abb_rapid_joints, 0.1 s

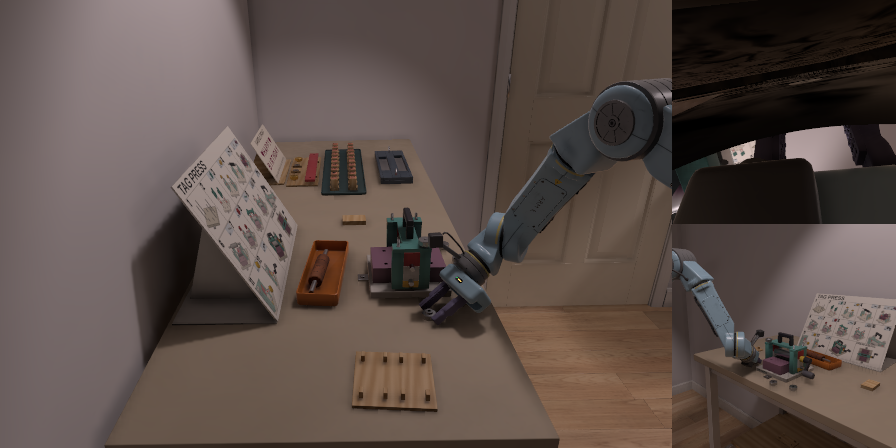R joints 13 65 2 83 53 69 20, 678 35 14, 22 80 -57, -96 27 1, 35. Torso joints 581. Base. Camera 127 605 529, 76 -51 -41, -57 -82 -3
MoveAbsJ [12.6,65.3,1.7,82.8,52.6,68.6,19.7], vmax, fine, tool0;
g_MoveTo 35.0;
Set_torso [580.9];
Set_base [0.0,0.0,0.0];

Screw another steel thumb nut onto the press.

MoveAbsJ [12.6,65.1,1.8,83.2,52.8,68.4,19.6], vmax, fine, tool0;
